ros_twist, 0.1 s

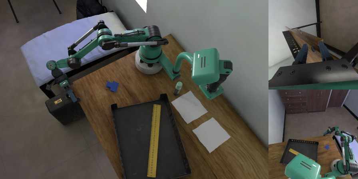R 412 -7 8, -7 83 -56, 5 -56 -83, 30. Camera 371 471 938, -22 -37 -91, -86 51 0

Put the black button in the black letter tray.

twist: {linear: {x: 0.000, y: 0.008, z: 0.000}, angular: {x: 0.00, y: 0.00, z: 0.00}}
gripper: {position: 0.030}
